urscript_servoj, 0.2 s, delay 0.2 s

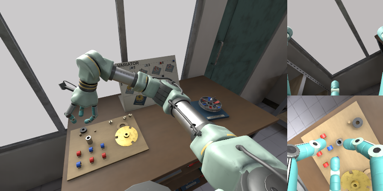R joints 80 19 -61 92 -134 114 -79, 541 1 169, 9 38 -92, 36 -87 -32, 34, tips 0 -26 147, 21 12 146, -21 12 146. L joints 17 62 48 143 -132 94 -94, 398 392 412, 98 -20 -7, -21 -98 -5, 142, tips 0 82 147, 71 -41 147, -71 -41 147. Torso joints 356. Base. Head -30 36. Camera 101 -41 547, 70 -40 -59, -50 -87 0
servoj([1.3930, 0.3358, -1.0587, 1.5990, -2.3398, 1.9830, -1.3828]) # right
rq_move(195) # right
set_thumb([0.000, -0.026, 0.147]) # right
set_index([0.021, 0.012, 0.146]) # right
set_middle([-0.021, 0.012, 0.146]) # right
servoj([0.2969, 1.0857, 0.8346, 2.4889, -2.3092, 1.6344, -1.6370]) # left
rq_move(0) # left
set_thumb([0.000, 0.082, 0.147]) # left
set_index([0.071, -0.041, 0.147]) # left
set_middle([-0.071, -0.041, 0.147]) # left
set_torso([0.356])
set_base([0.000, 0.000, 0.0000])
set_head([-0.5193, 0.6264])

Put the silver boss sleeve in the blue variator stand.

servoj([1.4088, 0.2385, -1.1945, 1.5010, -2.4672, 2.0990, -1.1912]) # right
rq_move(193) # right
set_index([0.022, 0.012, 0.147]) # right
set_middle([-0.022, 0.012, 0.147]) # right
servoj([0.3004, 1.0898, 0.8322, 2.4876, -2.3078, 1.6341, -1.6339]) # left
set_torso([0.355])
set_head([-0.5175, 0.6267])
